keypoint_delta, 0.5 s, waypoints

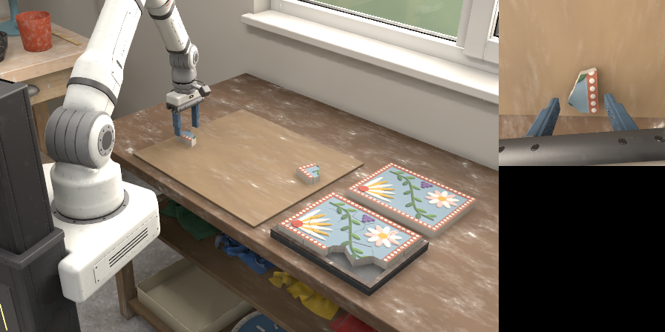R -181 822 1629, 0 100 0, -63 0 -77, 63. Base. Camera 873, 0 51 86, 100 -1 0

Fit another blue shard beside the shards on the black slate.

R500514499482499478518499522 B500500500
